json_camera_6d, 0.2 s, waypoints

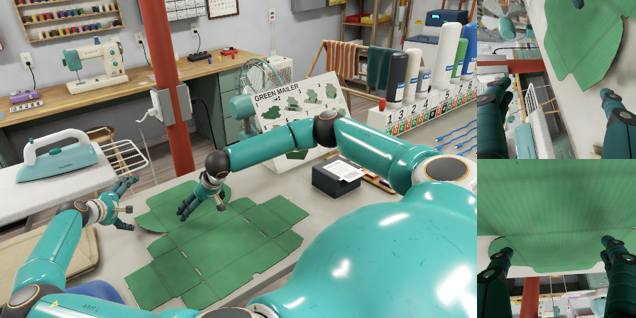R -113 145 1057, -26 56 78, -80 33 -50, 126, tips 0 -73 146, 12 73 148, -12 74 147. L -319 132 1003, 27 0 96, -4 100 1, 126, tips 0 74 146, 12 -73 147, -12 -73 147. Base. Camera 674, -9 -86 -49
{"right": {"position": [-0.113, 0.145, 1.057], "rotation": [0.537, 0.761, -0.364, -0.802, 0.326, -0.501], "gripper": 0.126, "thumb": [0.000, -0.073, 0.146], "index": [0.012, 0.073, 0.148], "middle": [-0.012, 0.074, 0.147]}, "left": {"position": [-0.319, 0.132, 1.003], "rotation": [0.963, 0.037, -0.268, -0.036, 0.999, 0.007], "gripper": 0.126, "thumb": [0.000, 0.074, 0.146], "index": [0.012, -0.073, 0.147], "middle": [-0.012, -0.073, 0.147]}, "base": [0.000, 0.000, 0.000]}

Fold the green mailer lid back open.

{"right": {"position": [-0.085, 0.162, 1.020], "rotation": [0.514, 0.806, -0.293, -0.800, 0.326, -0.504], "gripper": 0.126, "thumb": [0.000, -0.075, 0.146], "index": [0.012, 0.074, 0.147], "middle": [-0.012, 0.074, 0.147]}, "left": {"position": [-0.322, 0.133, 1.002], "rotation": [0.960, 0.041, -0.276, -0.031, 0.999, 0.041], "gripper": 0.126, "thumb": [0.000, 0.075, 0.145], "index": [0.012, -0.074, 0.146], "middle": [-0.012, -0.074, 0.146]}, "base": [0.000, 0.000, 0.000]}
